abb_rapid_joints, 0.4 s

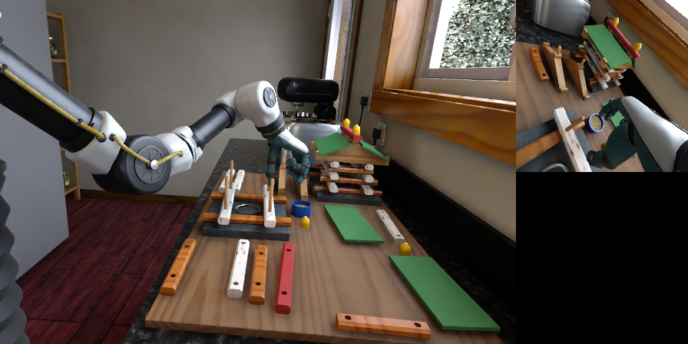R joints 40 15 70 -6 -78 28, 612 -416 113, 0 -1 -100, 81 -58 0, 65, tips 15 7 124, 23 86 126, 6 87 125, -10 40 66, -22 39 60. Torso joints 460. Base. Camera -171 -662 366, 89 36 -28, 40 -92 6
MoveAbsJ [39.9,15.4,70.4,-5.9,-78.3,28.4], vmax, fine, tool0;
g_MoveTo 64.6;
Set_thumb [15.0,6.9,124.3];
Set_index [23.5,86.2,125.7];
Set_middle [6.2,86.7,125.2];
Set_ring [-9.7,40.3,65.9];
Set_little [-21.7,38.9,59.7];
Set_torso [460.2];
Set_base [0.0,0.0,0.0];

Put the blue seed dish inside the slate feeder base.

MoveAbsJ [47.3,19.9,52.7,5.6,-64.8,12.6], vmax, fine, tool0;
g_MoveTo 64.5;
Set_thumb [15.1,7.0,124.4];
Set_ring [-9.7,40.4,65.9];
Set_little [-21.5,38.8,59.7];
Set_base [0.0,-0.2,0.0];
